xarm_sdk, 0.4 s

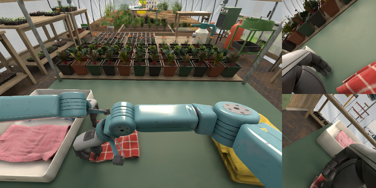R 389 175 19, 0 12 -99, 0 99 12, 13, tips 15 32 124, 21 61 126, 4 61 125. L 553 204 15, 2 0 -100, -97 -26 -2, 70, tips 15 -4 125, 21 -89 125, 4 -89 126. Base. Head 0 40. Camera 205 0 450, 77 0 -64, 0 -100 0
right.set_servo_cartesian([388.9, 175.2, 18.7, 172.8, 0.0, -179.8])
right.set_gripper_position(118)
right.move_thumb(15.5, 32.3, 124.3)
right.move_index(21.4, 60.6, 125.6)
right.move_middle(4.5, 60.8, 125.2)
left.set_servo_cartesian([552.6, 204.3, 15.3, -178.7, -0.1, -75.1])
left.set_gripper_position(620)
left.move_thumb(15.1, -4.0, 124.6)
left.move_index(21.1, -89.2, 125.4)
left.move_middle(4.3, -89.0, 125.7)
base.move(0.0, 0.0, 0.0)
head.move(0.0, 40.0)

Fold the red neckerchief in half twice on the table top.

right.set_servo_cartesian([388.7, 175.0, 15.3, 172.8, -0.2, -179.8])
right.set_gripper_position(127)
right.move_thumb(18.5, 31.3, 125.3)
right.move_index(21.4, 61.4, 125.4)
right.move_middle(4.3, 61.1, 124.8)
left.set_servo_cartesian([551.5, 205.3, 16.3, -177.6, 0.2, -75.1])
left.set_gripper_position(581)
left.move_thumb(17.9, -8.7, 124.8)
left.move_index(21.1, -89.4, 125.4)
left.move_middle(4.3, -89.2, 125.7)
base.move(-0.1, 0.0, 0.0)
